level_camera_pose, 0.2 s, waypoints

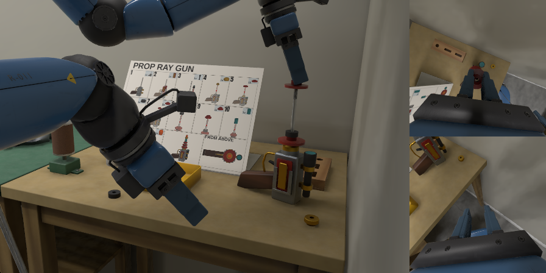R -16 240 481, 55 79 27, 44 0 -90, 31. L 195 82 760, 36 93 -6, -16 0 -99, 21. Base. Camera 356, 1 27 96, 100 -2 0
R496560370555579527544500410031 L549521440536593494484500401021 B500500500

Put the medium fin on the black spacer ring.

R496560370555579527545500410031 L549523440537593494484500401000
